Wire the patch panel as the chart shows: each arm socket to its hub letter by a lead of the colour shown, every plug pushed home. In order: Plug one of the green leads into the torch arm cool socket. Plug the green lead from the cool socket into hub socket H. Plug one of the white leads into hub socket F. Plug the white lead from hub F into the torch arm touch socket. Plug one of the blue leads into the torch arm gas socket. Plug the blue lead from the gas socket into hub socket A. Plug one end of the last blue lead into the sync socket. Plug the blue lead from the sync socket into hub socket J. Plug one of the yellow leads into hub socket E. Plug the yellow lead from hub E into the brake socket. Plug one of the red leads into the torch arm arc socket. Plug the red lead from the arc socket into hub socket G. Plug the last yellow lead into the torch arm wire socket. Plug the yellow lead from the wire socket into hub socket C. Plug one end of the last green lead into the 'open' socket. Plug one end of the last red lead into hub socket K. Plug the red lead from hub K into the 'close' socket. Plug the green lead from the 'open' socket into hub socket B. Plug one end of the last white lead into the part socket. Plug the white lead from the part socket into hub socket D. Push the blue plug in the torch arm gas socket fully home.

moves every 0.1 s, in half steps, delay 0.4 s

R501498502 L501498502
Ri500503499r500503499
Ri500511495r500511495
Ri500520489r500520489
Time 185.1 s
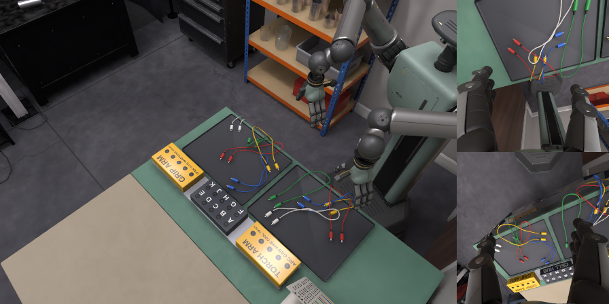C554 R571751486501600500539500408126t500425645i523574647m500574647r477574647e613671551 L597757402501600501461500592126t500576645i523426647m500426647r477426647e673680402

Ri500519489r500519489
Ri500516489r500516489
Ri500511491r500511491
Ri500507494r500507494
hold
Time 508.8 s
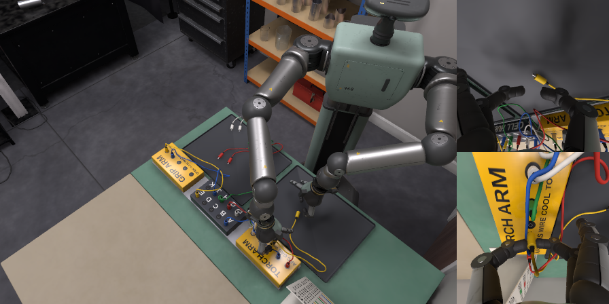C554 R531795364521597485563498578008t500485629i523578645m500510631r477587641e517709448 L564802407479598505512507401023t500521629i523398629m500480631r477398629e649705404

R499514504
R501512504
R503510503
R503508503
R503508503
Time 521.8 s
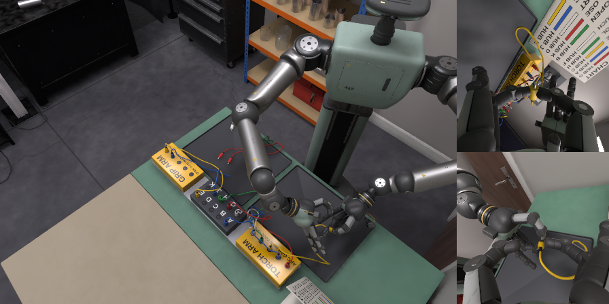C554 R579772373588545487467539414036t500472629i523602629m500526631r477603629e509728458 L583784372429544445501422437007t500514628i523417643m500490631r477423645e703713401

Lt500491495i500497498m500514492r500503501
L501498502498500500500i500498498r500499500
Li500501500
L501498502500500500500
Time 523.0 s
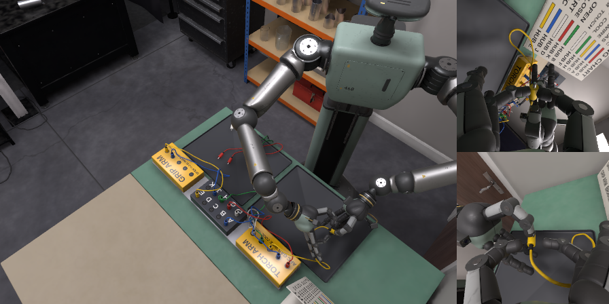C554 R582782372584547471452538421028t500475629i523602629m500521631r477603629e507739466 L584784371430543443500420440007t500514629i523421644m500490631r477423645e703714401

R501498502t500504500m500495500
Rt500504500m500495500
Rt500504500m500495500
Rt500504500m500495500
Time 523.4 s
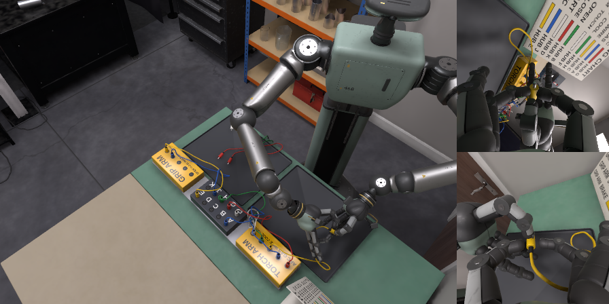C554 R584784371582548468449537422018t500479629i523602629m500515631r477603629e507741468 L584784371430543443500420440007t500514629i523422645m500490631r477423645e703714401

Rt500503498i500500501m500495497
Rt500511493i500498502m500483489r500497503
R501500502t500517489i500494505m500474480r500494505
Rt500519488i500494505m500473478r500492506
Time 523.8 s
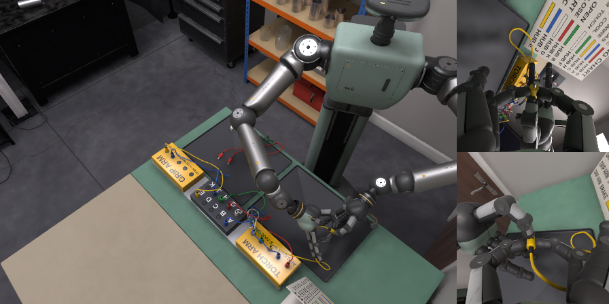C554 R584784371582547468449537422010t500482630i523602629m500510631r477603629e507741468 L584784371430543443500420440007t500514629i523422645m500490631r477423645e703714401

Ri500494505r500494505
Rt500519488i500494505m500472478r500494505
Ri500493505r500493505
Ri500509493r500508493
Rr500508493
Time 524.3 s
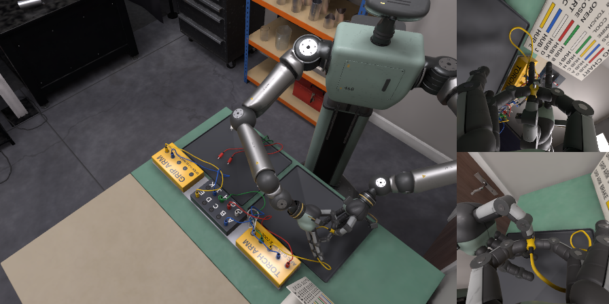C554 R584784371582547468449537422008t500484629i523597633m500509630r477596635e507741468 L584784371430543443500420440007t500514629i523422645m500490632r477423645e703714401

Rr500510491
Ri500504496r500505495
Rm500472477r500504497
Ri500503497
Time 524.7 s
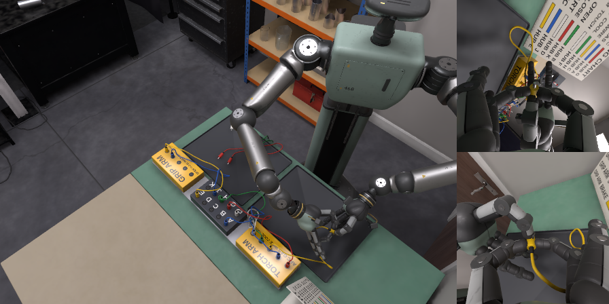C554 R584784371582547468449537422008t500484629i523598634m500509631r477596635e507741468 L584784371430543443500420440007t500514629i523422645m500490632r477423645e703714401

hold
hold
Lt500490493m500516490
Lt500488492m500519488
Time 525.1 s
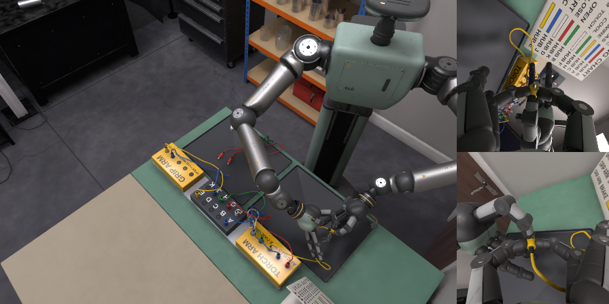C554 R584784371582547468449537422008t500484629i523601630m500509631r477604628e507741468 L584784371430543443500420440007t500514629i523422645m500490632r477423645e703714401

Lt500487491m500521486
Lt500485490m500524483
Lt500483488m500526480
Lt500491495m500515492
Lt500501500m500501500
Lm500500501
R501498502 Lt500501500m500500499
Lt500501500m500500499
Lt500502500i500498499m500499499r500498499
Lt500505500i500497499m500495499r500497499
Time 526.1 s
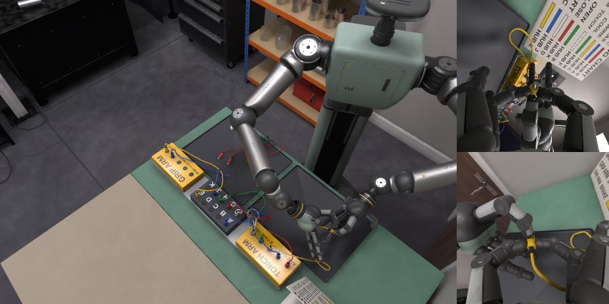C554 R584784371582547468449537422008t500484629i523602630m500510631r477604628e507741468 L584784371430543443500420440010t500515629i523422645m500488633r477423645e703714401

Lt500507500i500487493m500491499r500488494
Lt500505500i500486492m500493499r500486492
Lt500502500i500484489m500497499r500486492
Li500488491r500488492
Li500491493m500501500r500490493
Li500494496r500493494
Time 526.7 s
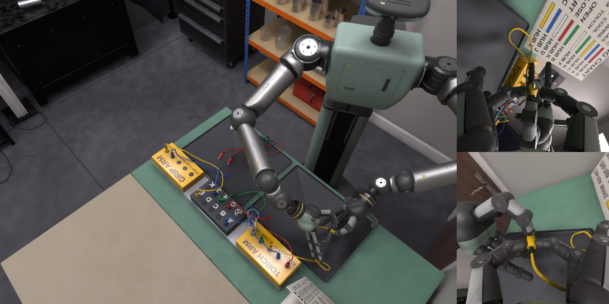C554 R584784371582547468449537422008t500484629i523602630m500510631r477604628e507741468 L584784371430543443500420440021t500520629i523414641m500481631r477415642e703714401

hold
Li500499499
hold
L505496505i500498498
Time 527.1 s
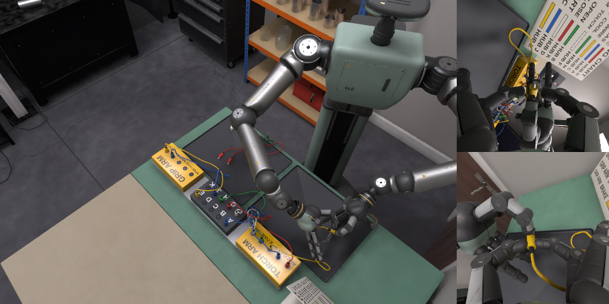C554 R584784371582547468449537422008t500484629i523602630m500510631r477604628e507741468 L584784371430543443500420440023t500521629i523399630m500480631r477400631e703714401

L514494510i500497497
R495496505 L531486518
R484494508 L551478529
R471486511495498505500 L565470522e575496528
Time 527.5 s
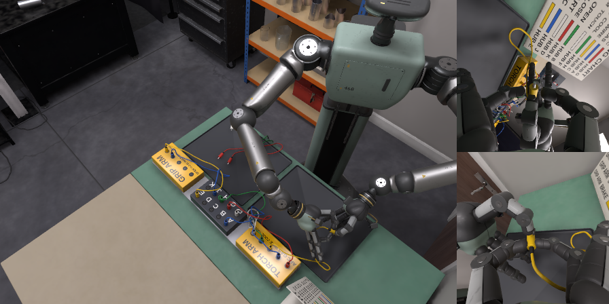C554 R584784371582547468449537422008t500484629i523602630m500510631r477604628e507741468 L584784371430543443500420440023t500521629i523400631m500481631r477398629e703714401

R464474514485492513500 L570462500e586492537
R450474519474484525500 L565460487e570482533
R430486524463474534500 L548468487e549478526
R413494527455468541500 L530480493
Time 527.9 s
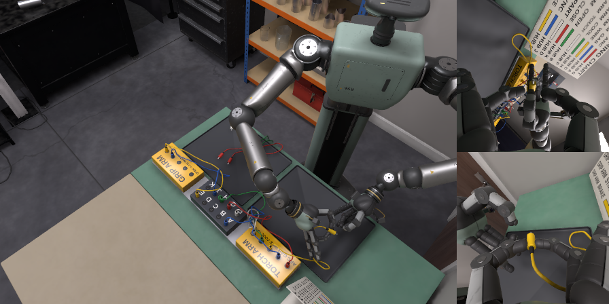C554 R580783372582548468449535422008t500484629i523602630m500510631r477604628e505740469 L594779375430543443500420440023t500521629i523400631m500481631r477398629e715712405

R411498528455466543500
R411498528459464544500
R413496528461462542500 L500498502
R415496529463458543500
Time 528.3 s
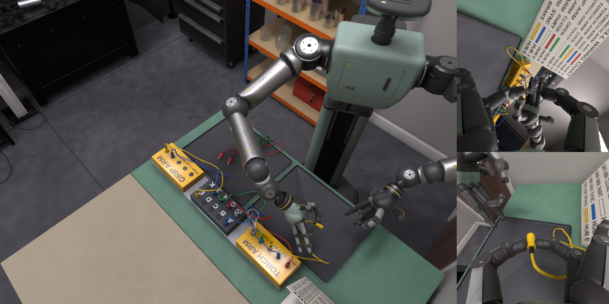C554 R566780377575558468460501409008t500484629i523602629m500510631r477604628e497731475 L605773372430543443500420440023t500521629i523400631m500481631r477398629e727709411

R415496529465456543500
R417496527465456543500
R417498529467454542500
R415496529471452542500
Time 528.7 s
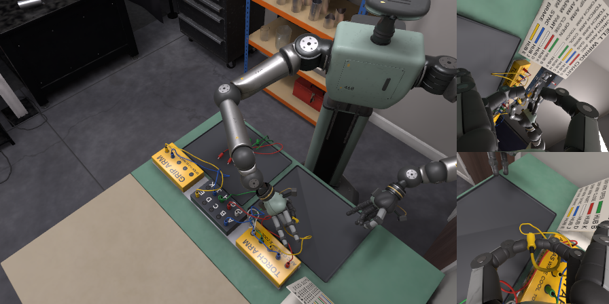C554 R546780383563571468493464407008t500484629i523602629m500510631r477604628e491721481 L605772372430543443500420440023t500521629i523400631m500481631r477398629e727709411

R415496527473452543500
R415496527475450543500
R417498529480448542500e496466509
R415498529481446543500e496464507
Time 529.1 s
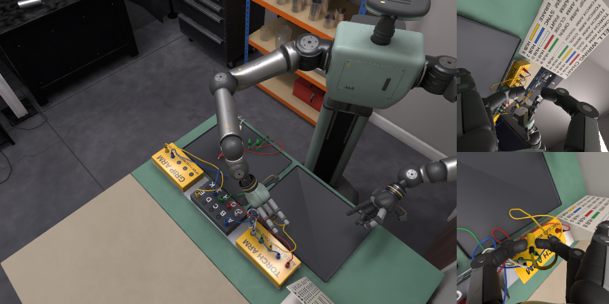C554 R526780389550581469538447424008t500484629i523602629m500510631r477604628e488713486 L605772372430543443500420440023t500521629i523400631m500481631r477398629e727709411

R415496529482446541500
R415496529486444540500
R417498529488444540500
R420504526491446539500
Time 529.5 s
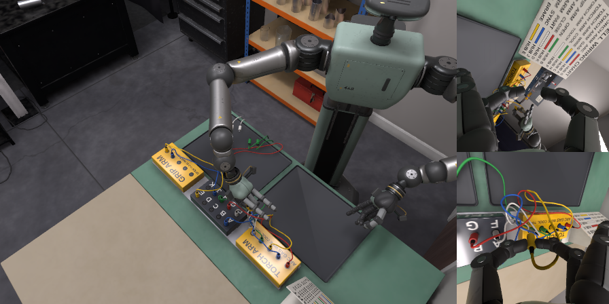C554 R507780395534589471578456456008t500484629i523603629m500510631r477604628e486706490 L605773373430543443500420440023t500521629i523400631m500481631r477398629e728709412

R420514526493446537500
R437534522497456530500
R464558514497474520500
R482564508499486512500
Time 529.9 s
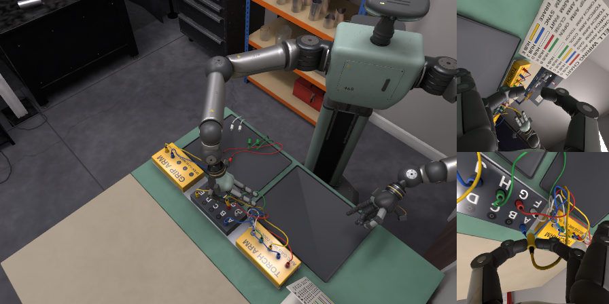C554 R488780401519594473598480498008t500484629i523603629m500510631r477604628e485702493 L605772372430543443500420440023t500521629i523400631m500481631r477398629e728709412

R490548506501492506500
R498524501
R501508502
hold
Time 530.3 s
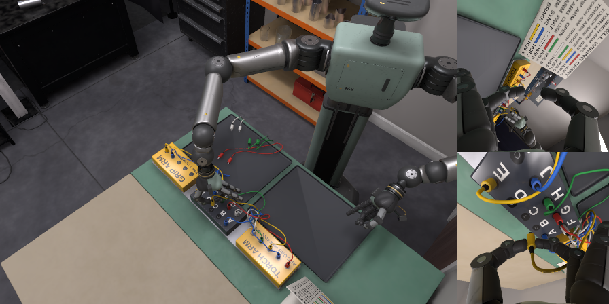C554 R477792404510596475598496521008t500484629i523603629m500510631r477604628e485705493 L605772372430543443500420440023t500521629i523400631m500481631r477398629e728709412

hold
hold
R500506502506500501500
R497514503512498501500
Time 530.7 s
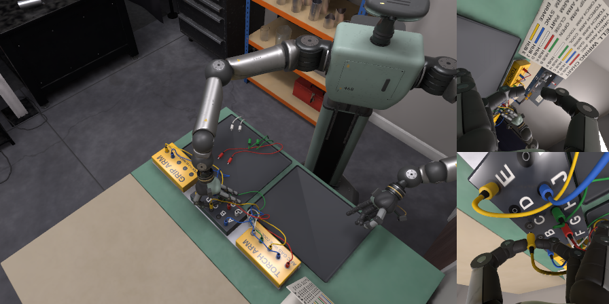C554 R477795404509596475597496523008t500484629i523603629m500510631r477604628e485706493 L605772372430543443500420440023t500521629i523400631m500481631r477398629e728709412

R500516502
R504512501
R503510503
R502506500500502500500
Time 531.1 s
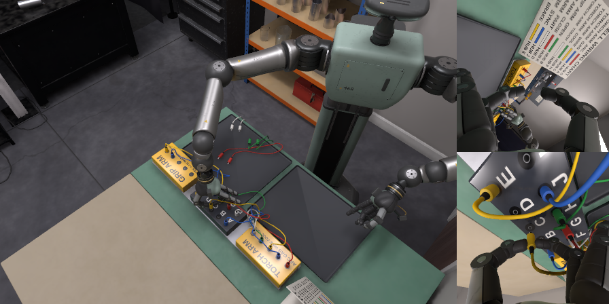C554 R476797405509598480597496523008t500484629i523603629m500510631r477604628e486706489 L605772373430543443500420440023t500521629i523400631m500481631r477398629e728709412

R502508500
R502510500
hold
R501508502
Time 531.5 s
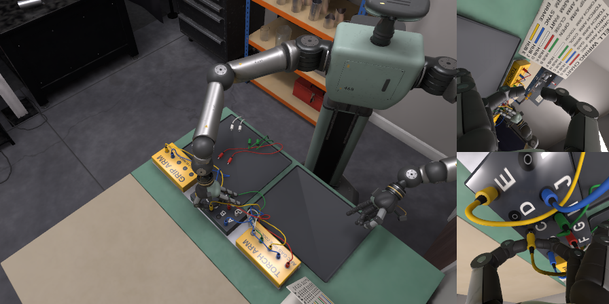C554 R476799405509598481597495523008t500484629i523603629m500510631r477604628e487707488 L605772373430543443500420440023t500521629i523400631m500481631r477398629e728709412

hold
hold
R501512502
R501518504
